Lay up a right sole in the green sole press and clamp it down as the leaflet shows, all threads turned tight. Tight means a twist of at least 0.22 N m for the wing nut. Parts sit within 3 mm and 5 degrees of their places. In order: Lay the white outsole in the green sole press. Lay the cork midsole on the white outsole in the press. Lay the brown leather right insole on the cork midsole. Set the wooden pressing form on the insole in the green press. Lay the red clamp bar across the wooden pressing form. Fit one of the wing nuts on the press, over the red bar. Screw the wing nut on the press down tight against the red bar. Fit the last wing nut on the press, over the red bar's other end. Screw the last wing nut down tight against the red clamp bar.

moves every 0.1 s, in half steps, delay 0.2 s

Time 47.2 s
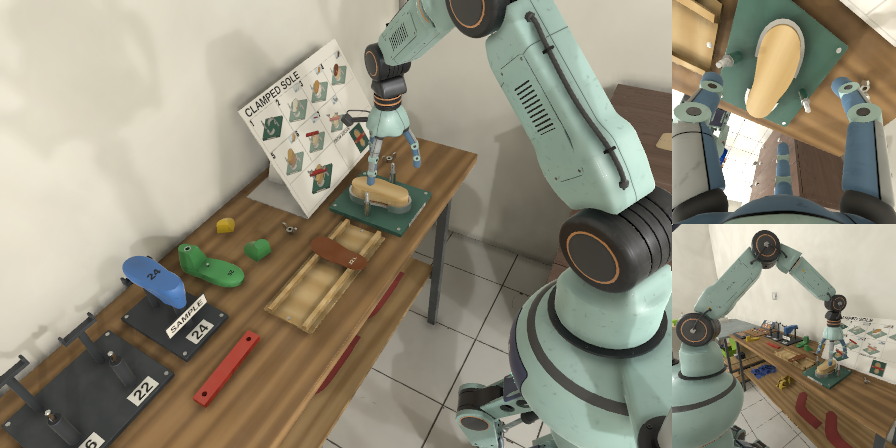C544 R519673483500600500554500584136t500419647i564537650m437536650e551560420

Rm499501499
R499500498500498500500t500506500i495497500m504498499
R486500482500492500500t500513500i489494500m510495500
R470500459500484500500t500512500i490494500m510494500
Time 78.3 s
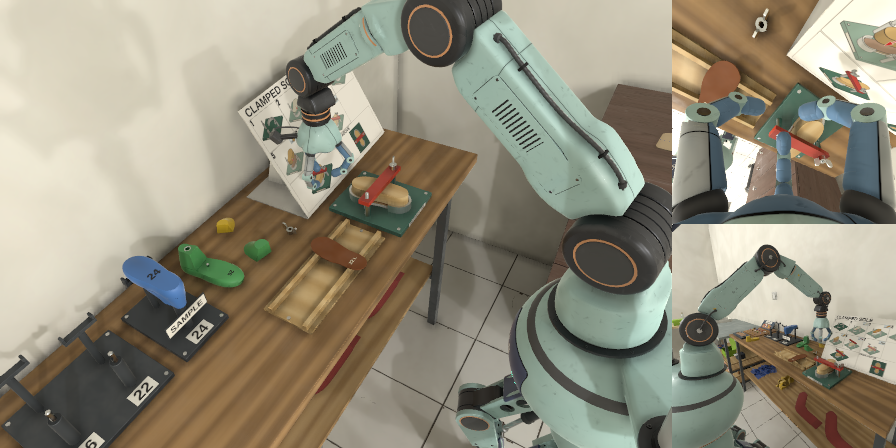C544 R477669461500600500549500587040t500468636i523513632m477513632e533565410

R413530491498510499500t500501499
R442562507
R476584506
R495582503
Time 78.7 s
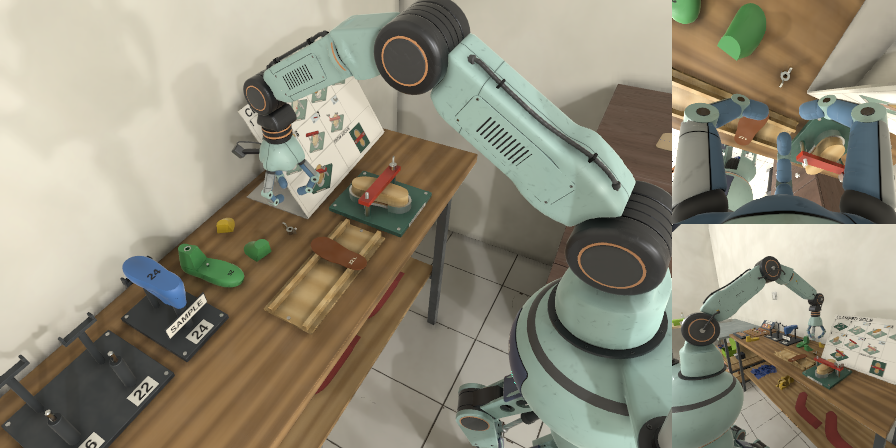C544 R461673455501600500557500582038t500473632i524513632m476514633e526572409

R499566502
R500546500
R502530501
R502514501
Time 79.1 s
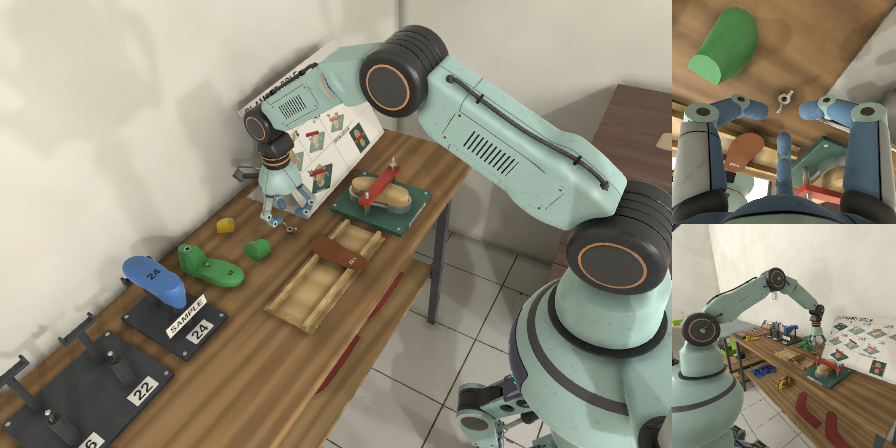C544 R460689456501600499557500582038t500473632i524513632m476514633e520583412

hold
hold
hold
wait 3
R500518500
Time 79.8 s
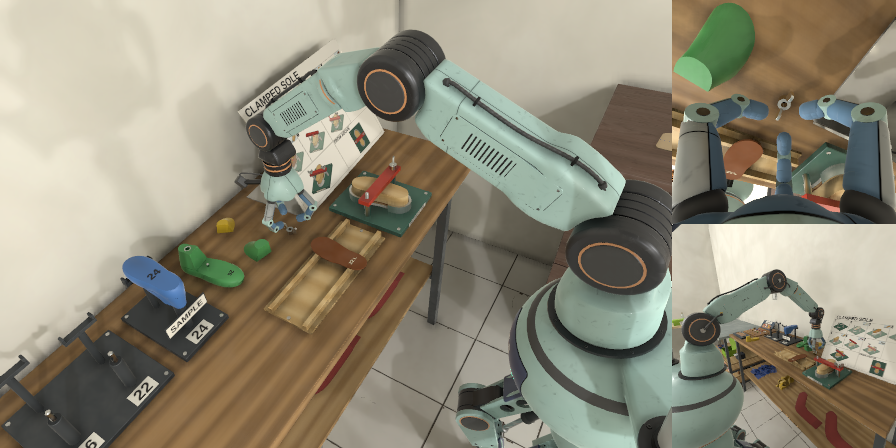C544 R460692456500600500557500582038t500473632i524513632m476514633e520585412

R500534500
R500540500
R500534500
R500526500
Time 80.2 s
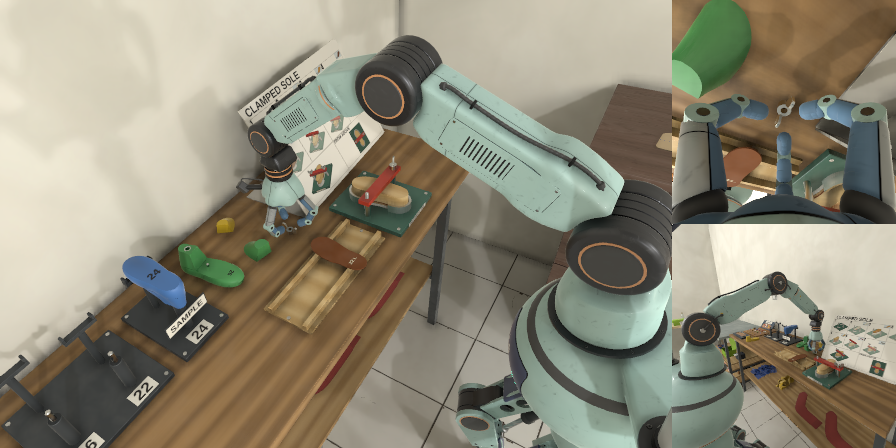C544 R460697456500600499557500582038t500473632i524513632m476514633e519587413

R500518500502500501500
hold
R500504500
hold
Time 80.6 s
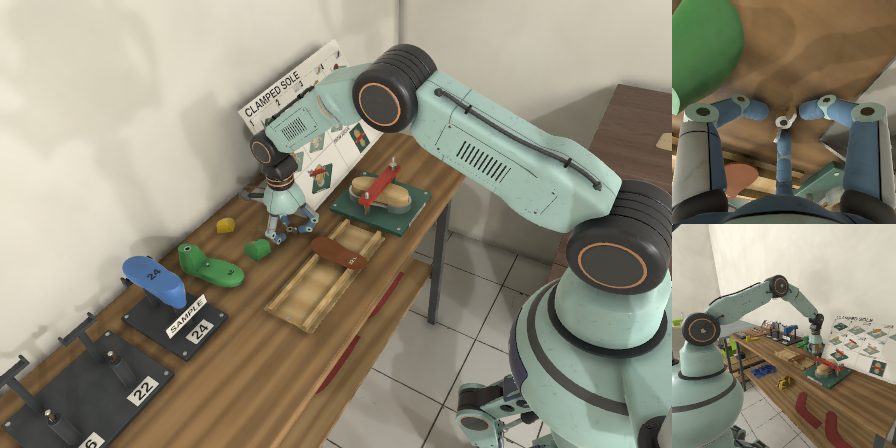C544 R460702456500600500557500582038t500473632i524513632m476514633e518590414

hold
Rt500505500i496498500m504497500
hold
Ri496498500m504497500
Rt500503500i496498500m504498500
Ri496498500m504498500
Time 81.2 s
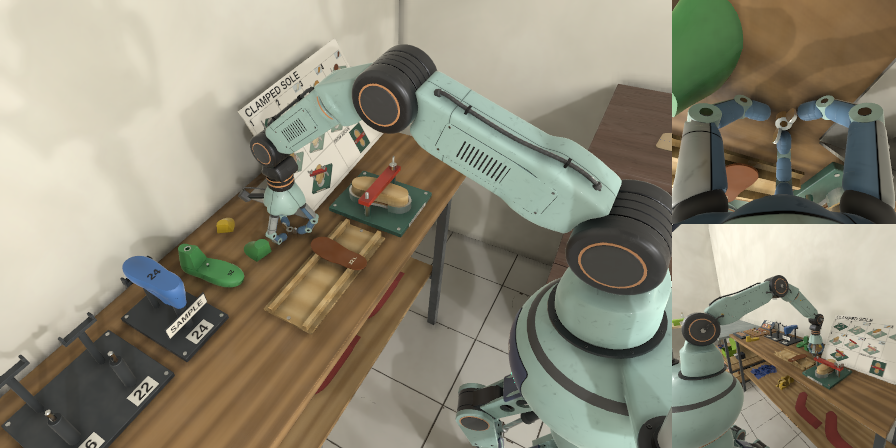C544 R460702456500600500557500582032t500476632i521512633m479512633e517591414

Rt500503500i496498500m504498500
Rt500503500i496498500m504498500
Rt500504500i496498500m504498500
Rt500504500i496497500m504498500
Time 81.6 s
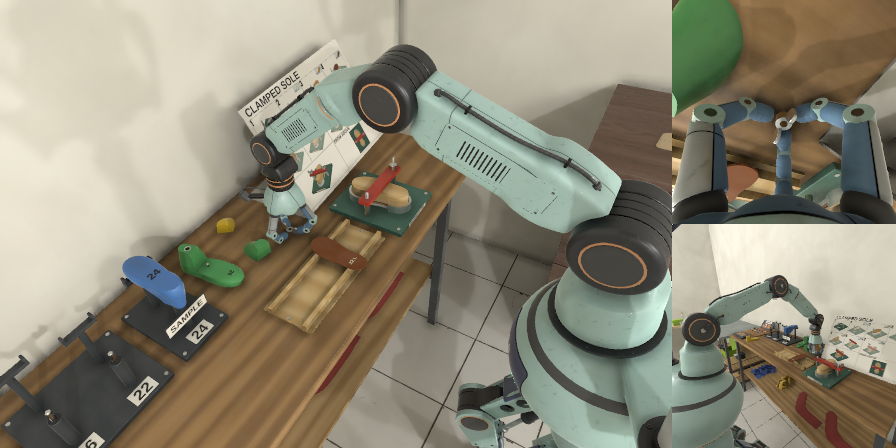C544 R460702456500600500557500582024t500479632i517510633m483510633e517591414

Rt500504500i496497500m504497500
Rt500499500i496497500m500499500
Rt500501499i497498498m503498498
Rt500504497i494497495m506496495
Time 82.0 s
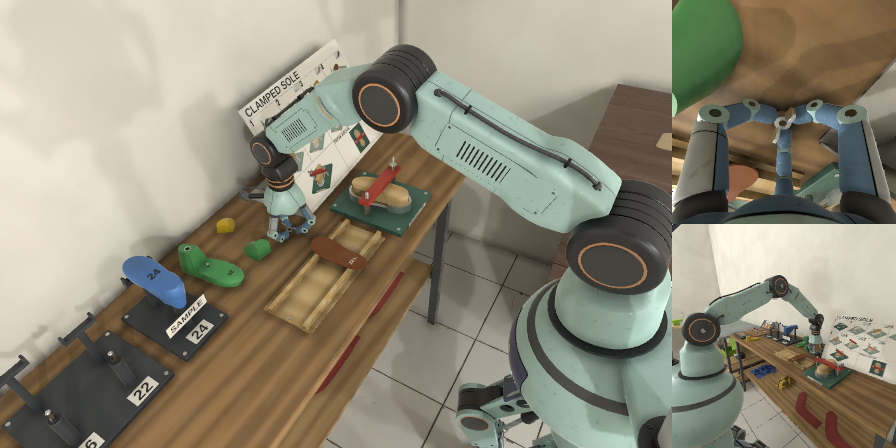C544 R460702456500600500557500582015t500483633i513507633m487508633e517591414

Rt500507495i492496493m509495493
Rt500507496i493496494
Rm508496495
hold
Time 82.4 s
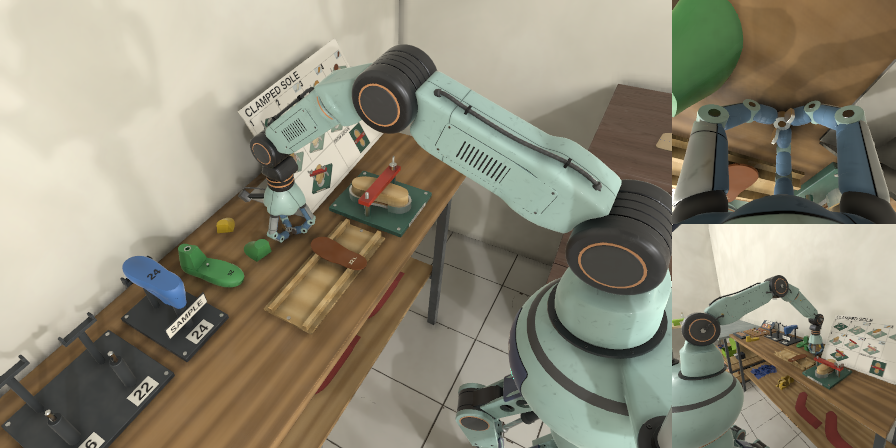C544 R460702456500600500557500582013t500483632i511507631m488507632e517591414

hold
R500476500
R500450500
R500422500
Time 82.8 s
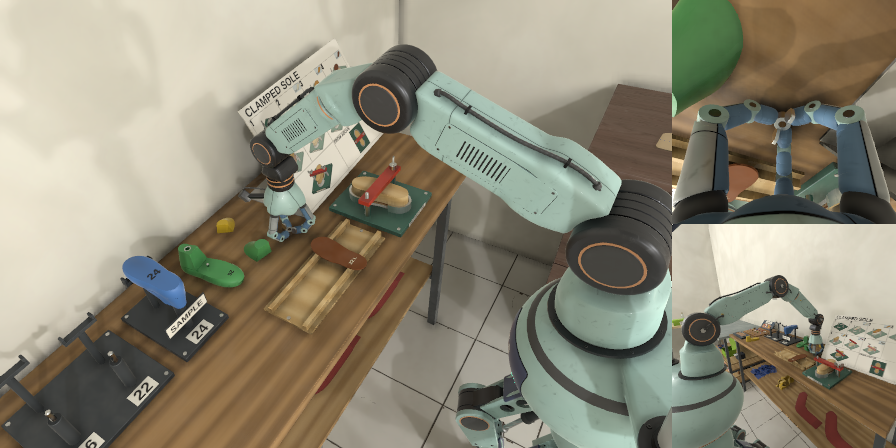C544 R460702456500600500557500582013t500484632i511507631m488507632e517591414

R504404501
R515392504
R533398507
R569430512498502499500
